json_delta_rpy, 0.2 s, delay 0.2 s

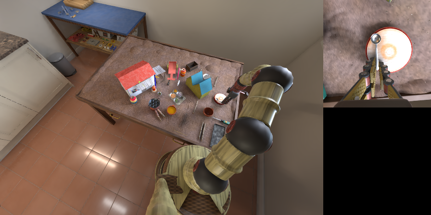R 613 -327 40, 0 0 -100, 93 -36 0, 7. Base. Head 4 62. Camera 43 192 934, 46 4 -89, 7 -100 0

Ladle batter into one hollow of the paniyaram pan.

{"arm": {"position": {"x": 0.2, "y": -0.2, "z": 4.1}, "grip": 0.00}}
